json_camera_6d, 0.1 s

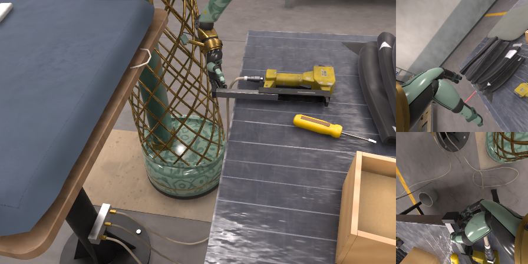R 68 -125 970, 31 70 -64, 8 65 75, 20, tips 12 17 104, 17 60 105, 4 40 100. L 292 -573 726, 7 68 73, -98 -10 18, 81, tips 13 10 103, 18 -89 104, 3 -89 105. Camera 654, -7 -68 -73
{"right": {"position": [0.068, -0.125, 0.970], "rotation": [-0.949, 0.284, -0.140, 0.085, 0.654, 0.752], "gripper": 0.020, "thumb": [0.012, 0.017, 0.104], "index": [0.017, 0.060, 0.105], "middle": [0.004, 0.040, 0.100]}, "left": {"position": [0.292, -0.573, 0.726], "rotation": [-0.196, 0.730, -0.655, -0.978, -0.098, 0.184], "gripper": 0.081, "thumb": [0.013, 0.010, 0.103], "index": [0.018, -0.089, 0.104], "middle": [0.003, -0.089, 0.105]}}

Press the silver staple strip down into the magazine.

{"right": {"position": [0.068, -0.140, 0.965], "rotation": [-0.948, 0.285, -0.140, 0.085, 0.655, 0.751], "gripper": 0.020, "thumb": [0.011, 0.017, 0.104], "index": [0.017, 0.060, 0.105], "middle": [0.004, 0.039, 0.099]}, "left": {"position": [0.292, -0.574, 0.726], "rotation": [-0.196, 0.730, -0.655, -0.978, -0.098, 0.184], "gripper": 0.081, "thumb": [0.013, 0.010, 0.103], "index": [0.018, -0.089, 0.104], "middle": [0.003, -0.089, 0.105]}}
